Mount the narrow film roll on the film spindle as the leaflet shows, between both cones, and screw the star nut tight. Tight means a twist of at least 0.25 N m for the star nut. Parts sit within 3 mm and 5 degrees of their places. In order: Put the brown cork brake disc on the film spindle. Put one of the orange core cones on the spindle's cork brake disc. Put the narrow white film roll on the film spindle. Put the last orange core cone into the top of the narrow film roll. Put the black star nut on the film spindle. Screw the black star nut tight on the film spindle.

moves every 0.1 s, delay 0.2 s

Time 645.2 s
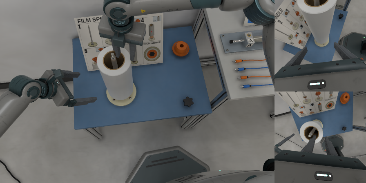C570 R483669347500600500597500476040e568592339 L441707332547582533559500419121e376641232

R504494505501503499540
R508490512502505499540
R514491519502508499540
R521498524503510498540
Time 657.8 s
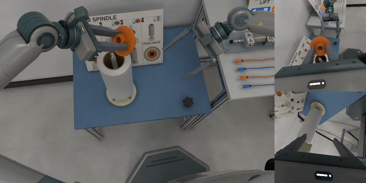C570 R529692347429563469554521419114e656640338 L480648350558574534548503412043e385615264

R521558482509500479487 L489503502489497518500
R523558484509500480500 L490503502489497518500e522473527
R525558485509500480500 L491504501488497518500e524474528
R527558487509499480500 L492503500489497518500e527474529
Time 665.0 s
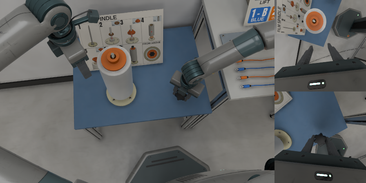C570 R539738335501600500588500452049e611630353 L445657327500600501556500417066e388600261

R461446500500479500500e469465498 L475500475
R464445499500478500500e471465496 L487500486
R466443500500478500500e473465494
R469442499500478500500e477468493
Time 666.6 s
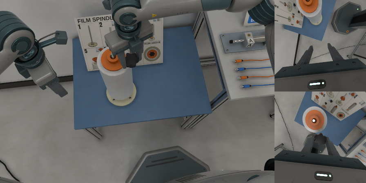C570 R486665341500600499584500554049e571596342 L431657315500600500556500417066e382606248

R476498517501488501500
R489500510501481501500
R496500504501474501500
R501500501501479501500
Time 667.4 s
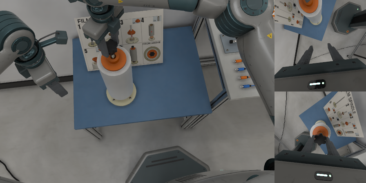C570 R471661350500600500553500585049e555601338 L432657315500600500556500417066e382606248

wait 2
R502499499 L502498499
R503499499
L502498499
hold
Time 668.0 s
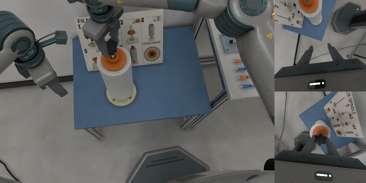C570 R471662350500600500552500585049e555601338 L431657315500600500556500417066e382606248

hold
hold
R501504499
R501509499
R502512499
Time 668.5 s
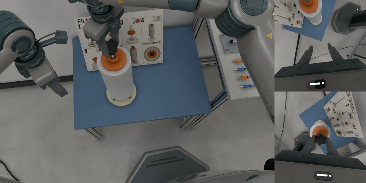C570 R471662350500600500552500585049e555601338 L432657315500600500556500417066e382606249

R502512499
R502510499
R501509498
R501508499
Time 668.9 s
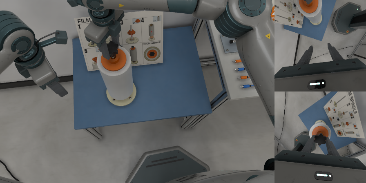C570 R471666350500600500552500585049e556603339 L432657315500600500556500417066e382606249

R501508499
hold
hold
hold
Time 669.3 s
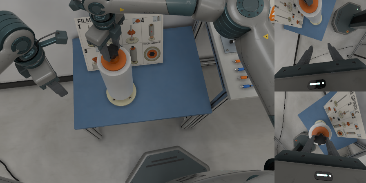C570 R471669350500600500552500585049e556605339 L432657315500600500556500417066e382606249

R501501499500522500500e498498498
R501501499500545500500
R501501499500560500500
R501501499500564500500
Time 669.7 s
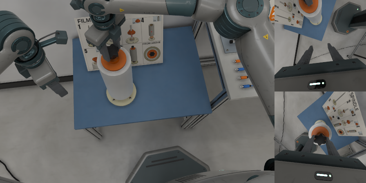C570 R471669350500600500570500571049e555604339 L432657315500600500556500417066e382606249

R501501499500565500500e498488494
R501501499500566500500
R501501499500565500500
R502500499500565500500
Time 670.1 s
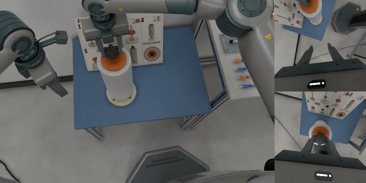C570 R471669350500600500600500510049e555601338 L432657315500600500556500417066e382606249

R502500499500565500500
R502500499500565500500
R502500499500565500500
R502500499500565500500e494487491
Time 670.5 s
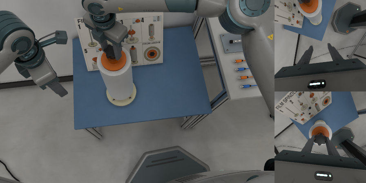C570 R471669350500600500569500427049e555595336 L431657315500600500556500417066e382606249

R502500499500565500500
R502500499500565500500
R502500499500565500500
R502500498500564500500
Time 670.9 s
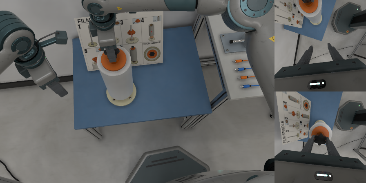C570 R471669350500600500495500400049e554590332 L432657315500600500556500417066e382606249

R502500498500564500500e490487488
R502500498500564499500
R502500498500565499500
R502500498500565500500
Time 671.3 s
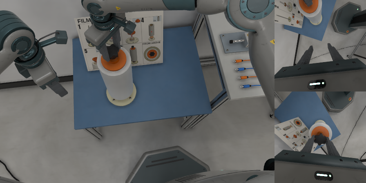C570 R471669350500600500431500427049e553586330 L432657315500600500556500417066e382606249

R502500498500565500500
R502500498500564500500e486489484
R502500498500564500500
R501500498500564500500
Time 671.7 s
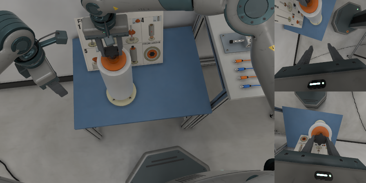C570 R471670350500600500400500500049e550580325 L432657315500600500556500417066e382606249

R501500498500563500500e489496489
R501499498500559500500e492499494
R501499498499543500500
hold
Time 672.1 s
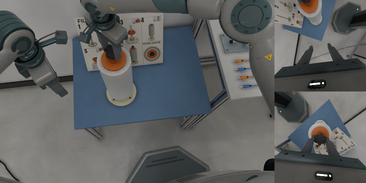C570 R471670350500600500436500577049e546576318 L432657315500600500556500417066e382606249

R501499498500507500500
hold
hold
R501499498500500500517
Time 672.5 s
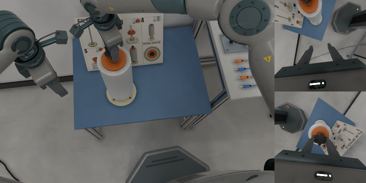C570 R471670350500600500452500588049e546575317 L432657315500600500556500417066e382606249

hold
hold
R502499500
R502499500500498500500
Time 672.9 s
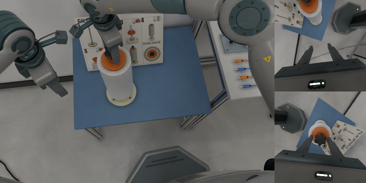C570 R471670350500600500452500588066e545575317 L432657315500600500556500417066e382606249

R502500499499482500500e509517519
R501499498499460500500e518532535
R502499500500444501500e519536538
R502499502500438501500
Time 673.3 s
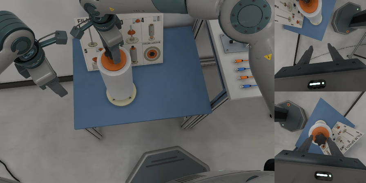C570 R471670350501600500442501581066e546576319 L431657315500600500556500417066e382606249

R502499500500436501500
R501499498500436500500
R501499498501435500500
R501499499500436500500
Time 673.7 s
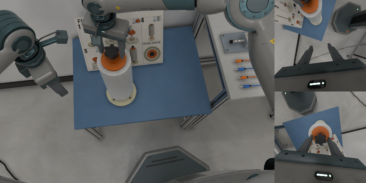C570 R471670350500600499400500508066e553588331 L432657315500600500556500417066e382606248

R501499500500436500500 L502499500
R501499500500436500500
R501500499500435501500
R501499498500435501500
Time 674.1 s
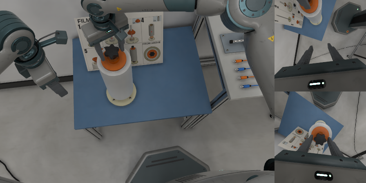C570 R471670350501600500425500434066e554593334 L432657316500600500556500417066e382606249

R502499499500436500500
R502499499500436500500
R502500499500436500500e498512504
R501499499500435500500
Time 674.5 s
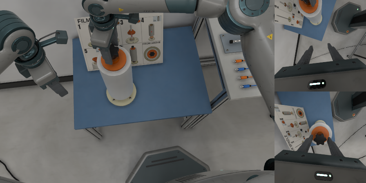C570 R471670350500600500486500401066e555597337 L432657316500600500556500417066e382606249

R501499499500435500500
R501499499500435500500
R502499499500436500500
R502499499500436500500
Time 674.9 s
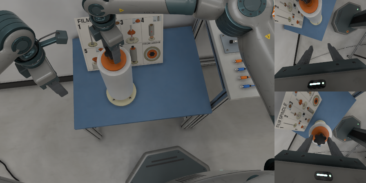C570 R471670350500600500570500428066e556602339 L432657316500600500556500417066e382606249

R501499499500437500500e497505500
R501499499500437500500
R501499499500437500500
R501499499500437500500
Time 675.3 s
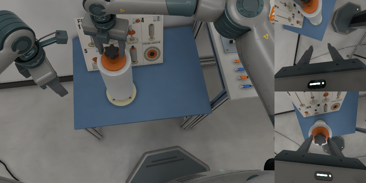C570 R471670350500600500600500499066e556605339 L432657316500600500556500417066e382606249

R502499499500436500500
R502499499500436500500
R501499499500451500500
hold
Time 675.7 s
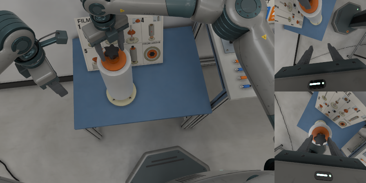C570 R471670350500600500570500571066e556608340 L432657316500600500556500417066e382606249

R501499499501491500500
hold
hold
R502499499500501500474
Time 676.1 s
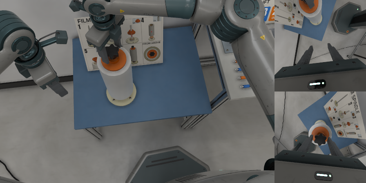C570 R471670350500600500552500586066e555609340 L432657316500600500556500417066e382606249

hold
hold
hold
hold
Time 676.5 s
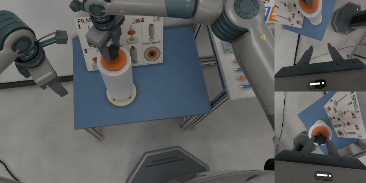C570 R471670350500600500552500585049e555609340 L432657316500600500556500417066e382606249

R501499499500516500500
R501499499500538500500e498494497
R501499499500555500500
R501499499500562500500
R501499499500564500500
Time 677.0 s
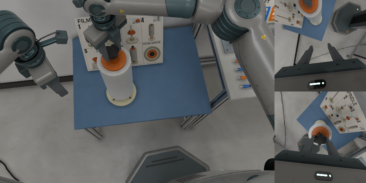C570 R471670350500600500574500568049e555608340 L432657316500600500556500417066e382605249

R501499499500565500500
R501499499500565500500
R502499499500565500500
R502499499500564500500e498489495
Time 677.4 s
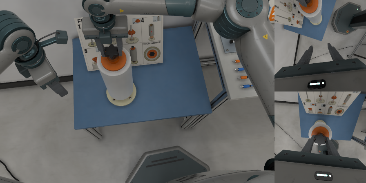C570 R471670350500600500599500485049e555604339 L432657316500600500556500417066e382605249

R502499499500564500500
R502499499500565500500
R502499499500565500500
R502499499500565500500
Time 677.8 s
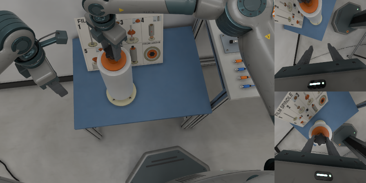C570 R471670350500600500558500418049e555600338 L432657315500600500556500417066e382606249

R502499499500564500500
R502499499500564500500
R502499499500565500500e494486491
R502499498500565500500
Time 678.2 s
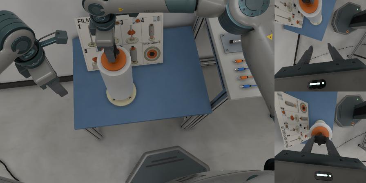C570 R471670350500600500491500400049e555597336 L432657316500600500556500417066e382606249

R502499498500565500500
R502499498500564500500
R502499498500564499500
R502499498500564499500
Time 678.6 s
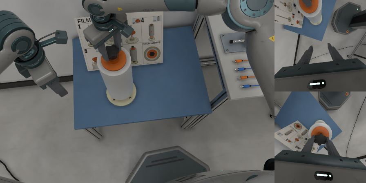C570 R471670350500600500422500438049e554591333 L432657316500600500556500417066e382606249

R502499498500565500500
R502499498500565500500
R502499498500564500500
R501499498500564500500
